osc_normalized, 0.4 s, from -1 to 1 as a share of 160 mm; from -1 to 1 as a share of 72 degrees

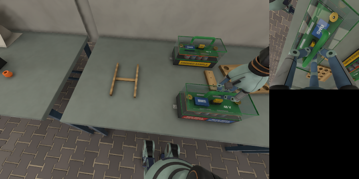R 296 -121 1025, -2 -1 -100, 100 1 -2, 0, tips 0 -10 146, 5 3 146, -6 3 146. Base. Camera 45 218 1417, 50 6 -86, 12 -99 0

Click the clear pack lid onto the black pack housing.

[0.003, -0.001, -0.059, 0.000, 0.000, 0.000, 0.99, 0.000, 0.000, 0.000, 0.000, 0.000, 0.000, 0.000, 0.000, 0.000, 0.000, 0.000, 0.000]
